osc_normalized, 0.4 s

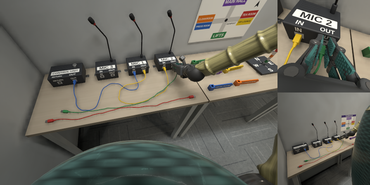R 781 -258 59, 83 16 -54, 18 -98 0, 14. Base. Camera 125 -2 634, 61 -1 -79, -1 -100 0

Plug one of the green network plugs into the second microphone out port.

[0.028, 0.005, 0.004, 0.047, -0.218, -0.006, 1.00, 0.000, 0.000, 0.000]
